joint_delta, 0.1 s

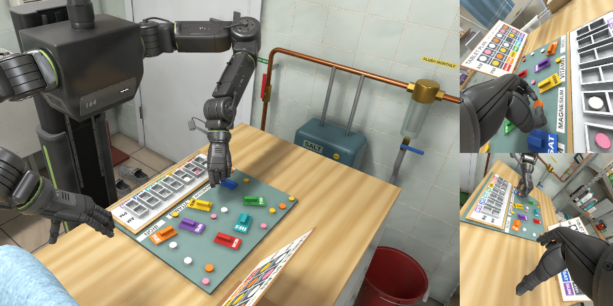R joints 118 81 -118 102 120 -61 -46, 465 -344 160, 0 0 -100, 50 87 0, 81, tips 13 -10 103, 18 89 104, 3 90 105, -11 90 102, -24 88 86. L joints 100 37 -119 113 63 -33 40, 479 43 47, 0 1 -100, -61 79 0, 7, tips 15 -25 90, 15 -52 92, 6 -36 58, -8 -35 51, -18 -34 46. Torso joints 697. Base. Camera 967 -589 699, -47 68 -57, 80 60 5

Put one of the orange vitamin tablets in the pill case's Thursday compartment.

Rt500500500r500500500 L456468549594370401663496t500497499i500502499m500500500r500500500l500500500 B500500500
